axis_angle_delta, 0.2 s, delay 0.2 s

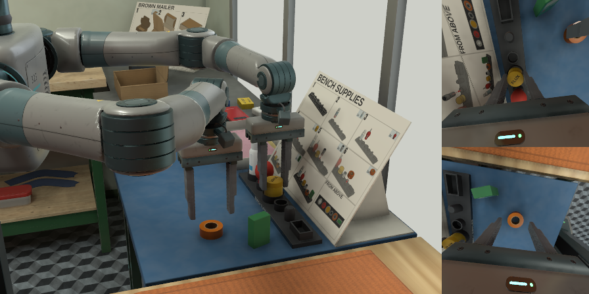R 509 -212 61, 0 0 -100, -98 -21 0, 75. L 667 -87 57, 0 0 -100, -98 -20 0, 43. Base. Camera 459 -1288 656, 6 92 -38, 100 -7 -2

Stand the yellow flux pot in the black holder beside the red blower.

right position: 0.0 0.0 0.0; rotation: -0.97 -0.24 -0.05 0.1
left position: -0.1 0.0 -1.1; gripper: 3.9
base: 0.0 0.0 0.0
